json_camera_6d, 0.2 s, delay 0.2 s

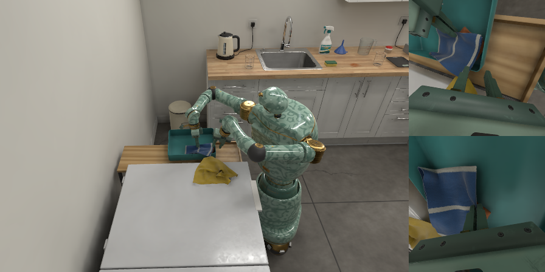R -43 58 1861, 15 90 40, -3 -40 92, 4. L 77 58 1757, -32 63 70, 95 25 21, 35. Base. Camera 1238, -1 -79 -61
{"right": {"position": [-0.043, 0.058, 1.861], "rotation": [-0.989, 0.147, 0.033, -0.030, -0.401, 0.916], "gripper": 0.004}, "left": {"position": [0.077, 0.058, 1.757], "rotation": [0.040, -0.735, 0.677, 0.946, 0.246, 0.211], "gripper": 0.035}, "base": [0.000, 0.000, 0.000]}

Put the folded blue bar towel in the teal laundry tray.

{"right": {"position": [-0.043, 0.058, 1.861], "rotation": [-0.988, 0.148, 0.034, -0.029, -0.403, 0.915], "gripper": 0.001}, "left": {"position": [0.061, 0.095, 1.701], "rotation": [0.000, -0.672, 0.741, 0.991, 0.098, 0.089], "gripper": 0.044}, "base": [0.000, 0.000, 0.000]}
